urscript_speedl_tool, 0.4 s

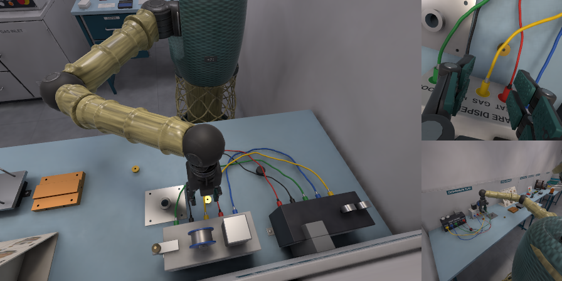R -3 555 195, 1 100 -8, 98 1 19, 53. Base. Camera 692, 3 82 57, 100 -3 0

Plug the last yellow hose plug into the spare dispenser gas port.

speedl(in_tool([0.146, 0.000, -0.101, 0.00, -0.63, -0.02]), a=5)
rq_move(28)
set_base([0.000, 0.000, 0.000])
